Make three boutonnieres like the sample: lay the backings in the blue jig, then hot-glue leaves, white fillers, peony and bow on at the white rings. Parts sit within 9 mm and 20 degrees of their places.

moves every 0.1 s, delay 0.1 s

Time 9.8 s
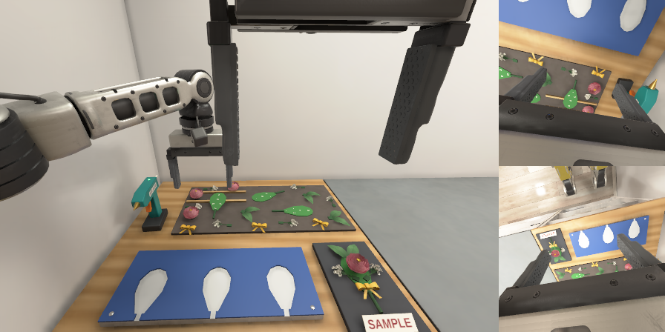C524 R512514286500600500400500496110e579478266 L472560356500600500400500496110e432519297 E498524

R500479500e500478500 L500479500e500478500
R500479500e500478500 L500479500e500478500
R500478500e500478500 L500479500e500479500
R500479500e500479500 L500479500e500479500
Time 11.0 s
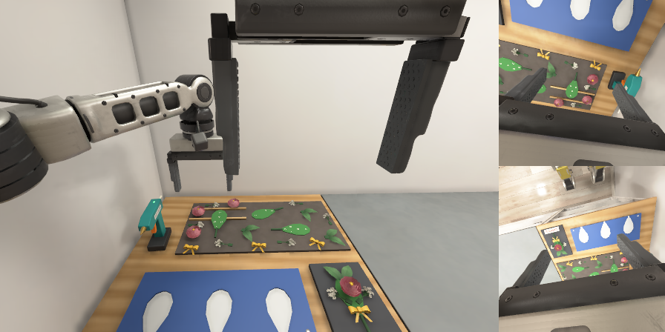C524 R512516286500600500400500496110e580477266 L472562356500600500400500496110e431518297 E498524

B492500500
B480500500
B465500500
B453500499
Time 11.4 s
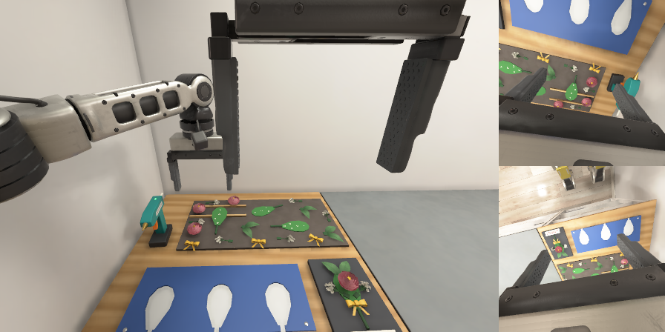C524 R512516286500600499400500496110e579477267 L472562356500600500400500496110e431518298 E498524

B444500499
B440500499
B439500499
B443500499
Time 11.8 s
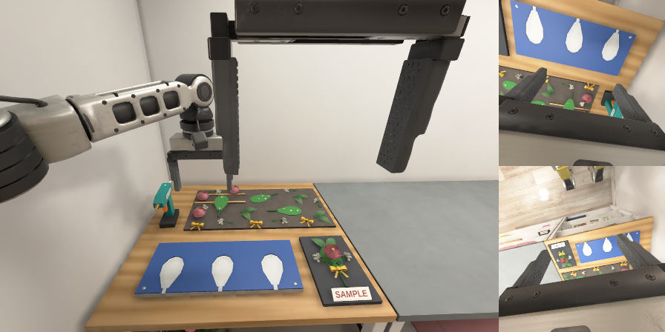C524 R512516286500600500400500496110e579477270 L472562356500600500400500496110e431518301 E498524

B450500500
B461500500
B474500500
B489500499
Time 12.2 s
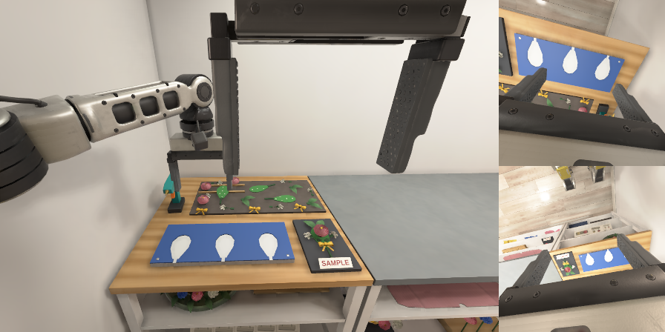C524 R512516286500600500400500496110e580477267 L472562356500600500400500496110e431518298 E498524

B500500494
B504500484
B505500471
L502499499 B506500459
